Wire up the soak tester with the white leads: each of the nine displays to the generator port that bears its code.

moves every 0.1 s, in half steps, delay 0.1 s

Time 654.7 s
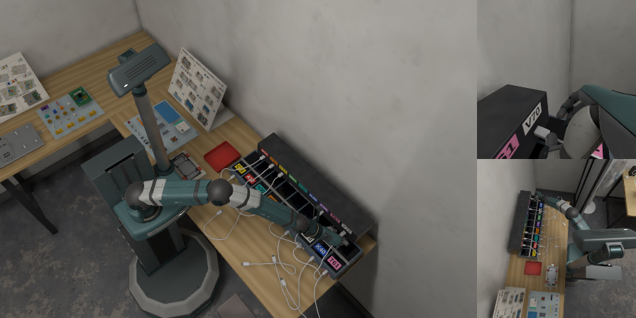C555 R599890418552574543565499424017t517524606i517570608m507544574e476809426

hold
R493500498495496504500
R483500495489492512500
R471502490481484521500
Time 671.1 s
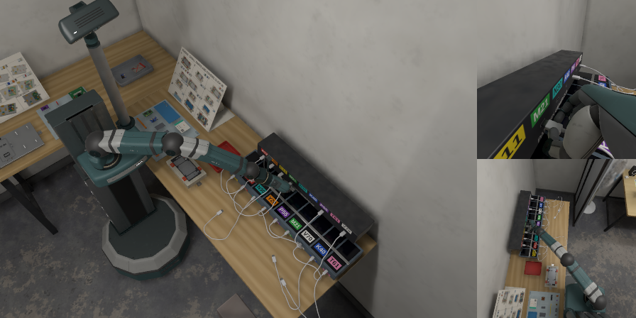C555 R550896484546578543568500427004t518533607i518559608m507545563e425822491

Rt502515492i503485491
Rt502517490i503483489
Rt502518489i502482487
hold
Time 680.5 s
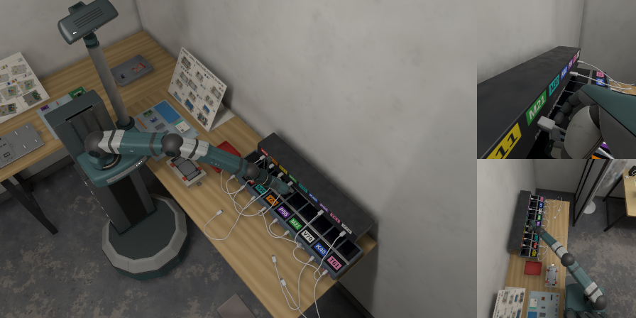C555 R549898483545578544567503426003t515533607i518558609m507545562e425822491

R506498508t503511495i502489494
R504500505t501500500i500499500
R501500504t500498500i500502500
R498500501t500495501i499504500
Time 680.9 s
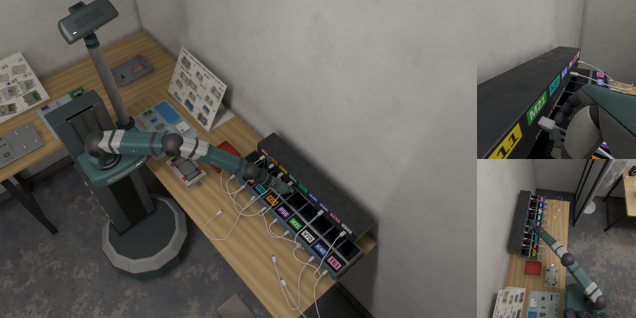C555 R550897484545578544567503426003t514533607i518558609m507545562e425822491

R496500495t500493500i499507499m500499503
R496500495500500500500t502497499i499506498m500499506
R499500496i500504498
Rt502502499i500500499m499500506
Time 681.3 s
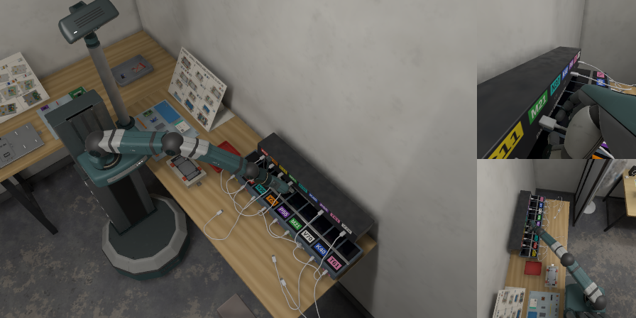C555 R549897484545578543567503426012t515527607i517565609m507544565e425821491

Rm499500506
Rt501501500i500498500m500500505
R498500501m500500502
Rm500500502
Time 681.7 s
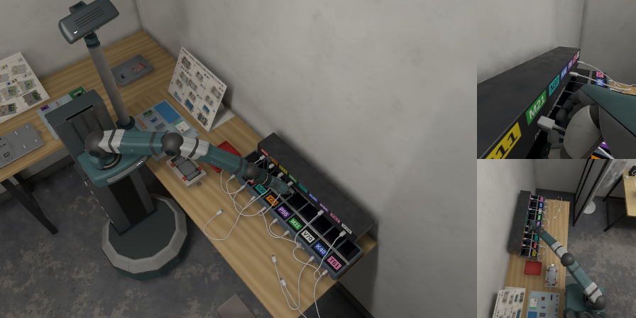C555 R549897483545578543567503426010t517529606i517566608m506544572e424821491

R500496500t500495500i499504500
R499490498
R495482497
R488472492500502500500
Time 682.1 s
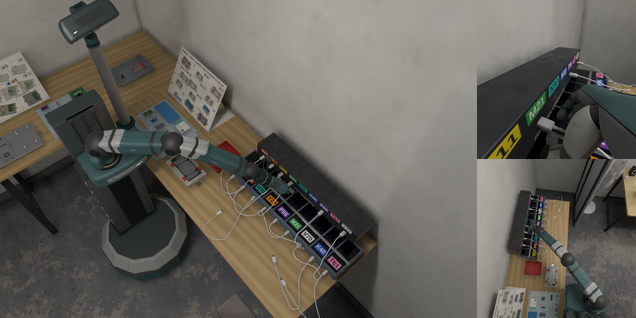C555 R549896483545578543567503426016t517525606i517568608m506544574e424820491

R487470490
R490474490
R492484494
hold
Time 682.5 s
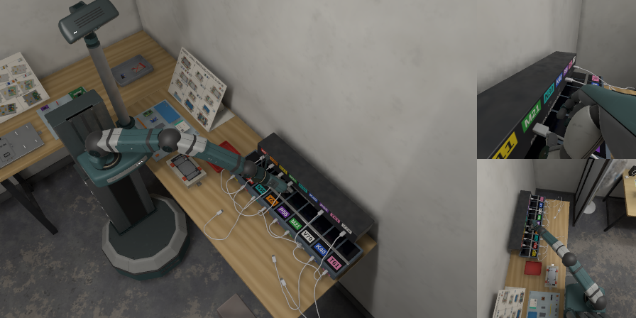C555 R547891481545578543566502425017t517524606i517569608m506544574e423814490

R499496498
hold
hold
B504500500
B517500500
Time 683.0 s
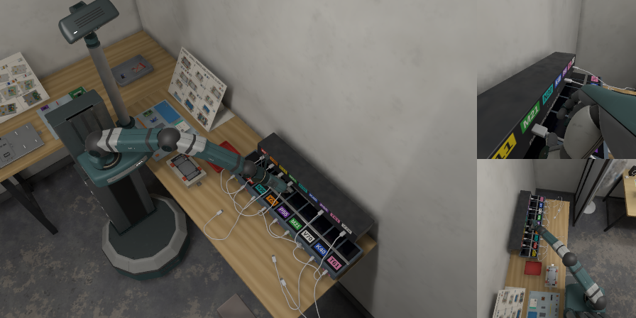C555 R546890481545578543566502425017t517524606i517569608m506544574e423812490

B532500501
B541500500
B539500500
B526500500
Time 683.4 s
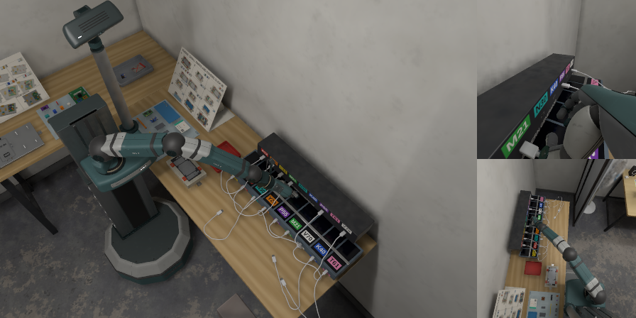C555 R554891473545578543566503425017t517524606i517569608m506544574e430812482

hold
hold
hold
hold
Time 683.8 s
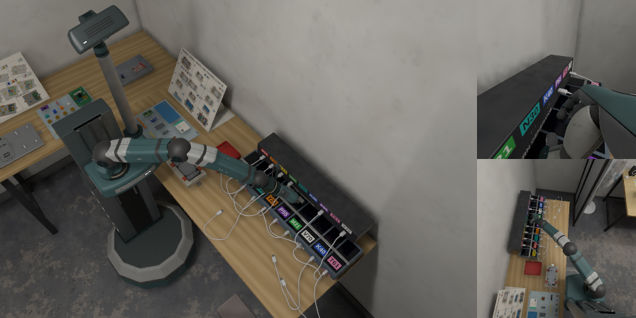C555 R558890468545578543566502425017t517524606i517569608m506544574e434812477

hold
hold
hold
hold
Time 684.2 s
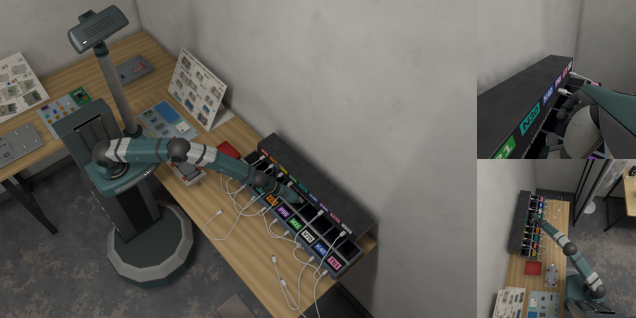C555 R558890468545578543566502425017t517524606i517569608m506544574e434812477

R487504497
R468506495500502500500
R441512491
R421516489502504499500
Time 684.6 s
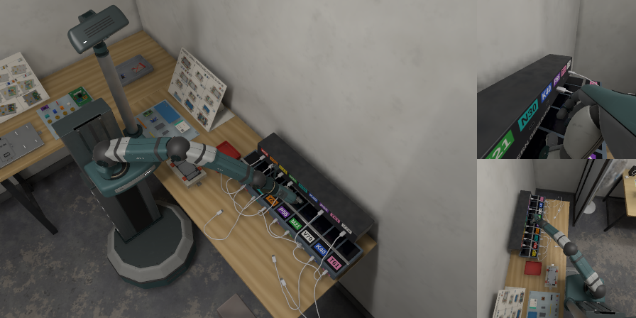C555 R555891468546578542566502425017t517524606i517569608m506544574e433809476

R406520489500504497500
R399522490500506497500
R396524490
R396526490500506500500
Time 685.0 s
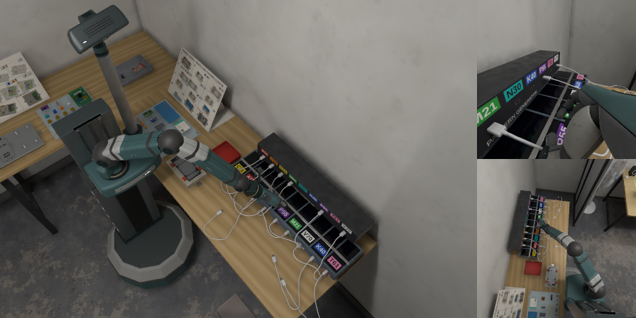C555 R537895465549577541563501423017t517524606i517569608m506544574e427796475

R396526492500506500500
R395526495502506499500
R394526496502506499500
R395526498502506499500
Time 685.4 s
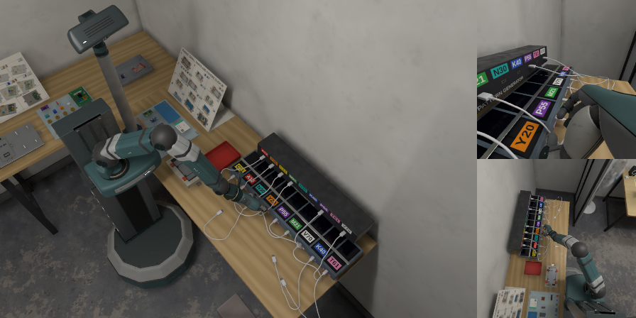C555 R515900463551576539560501420017t517524606i517569608m506544574e422787473

R396524500500506500500
R395526501500506500500
R395526501502506499500
R397526504502506499500
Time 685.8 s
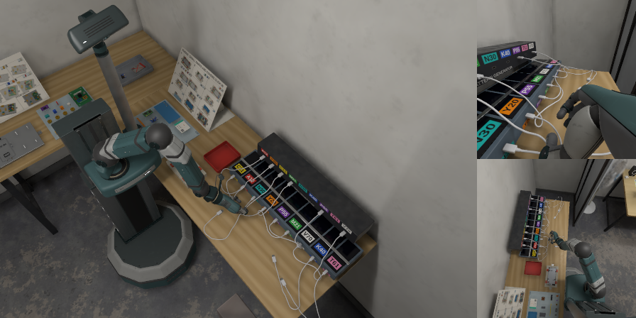C555 R493905462554576538557500418017t517524606i517569608m506544574e419784472

R400530504502506499500
R404534503500506500500
R414542503500506500500
R429548501500506500500
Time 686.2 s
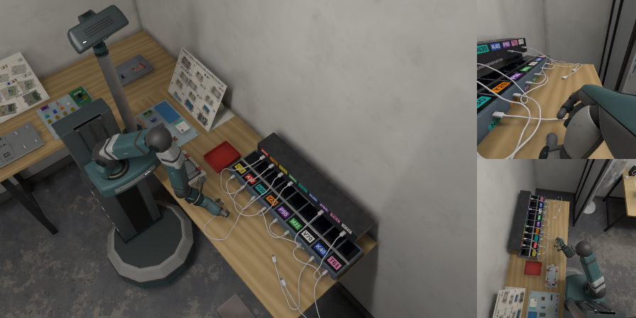C555 R472911463556575536553500415017t517524606i517569608m506544574e420786469

R450542499
R469528500500502500500
R484514500
hold
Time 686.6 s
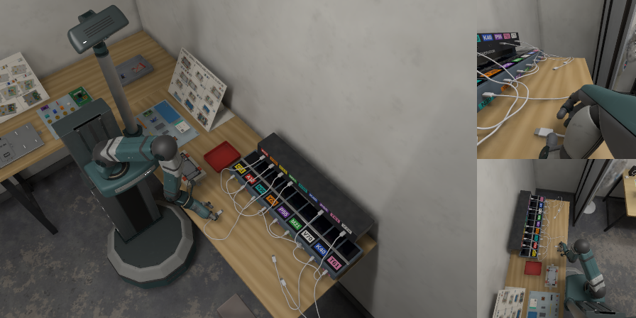C555 R461919463557575534551500414017t517524606i517569608m506544574e424794465

hold
hold
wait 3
R502500499
hold
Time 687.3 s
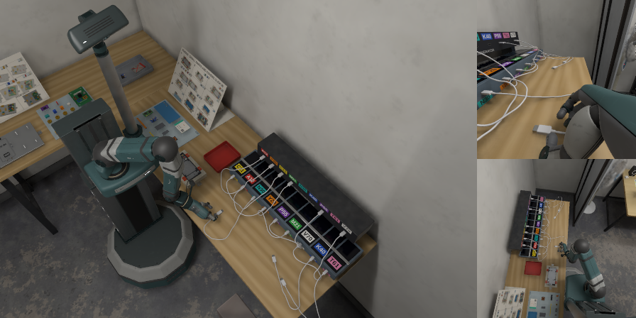C555 R461919463557575534551500414017t517524606i517569608m506544574e424795465

hold
hold
R504502502t500501500i500498500
R511506501t500505499i501495498m500500498
R519512505500498497500t500502500i500497499m500500499
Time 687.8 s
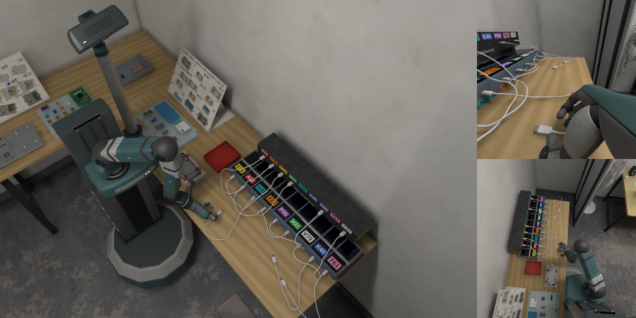C555 R461920463557575534551500414016t517525606i517568608m506544574e424795465

R523518507t501507498i501494498m500500498
R521522506500498500500t500499501i500501501m500500501
R513522503500498500500
R506520501m500500502
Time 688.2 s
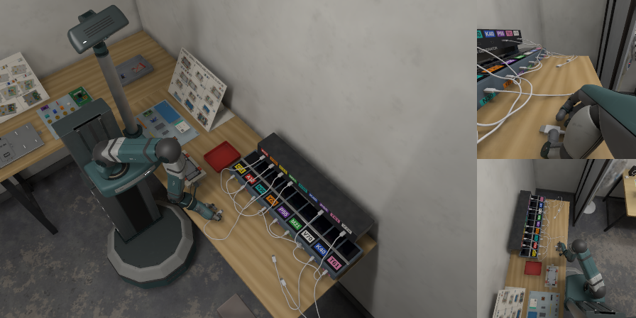C555 R466923464557574535552500415010t517529606i518565607m506544573e427798466

R500518500
R500512500
R499508498
hold
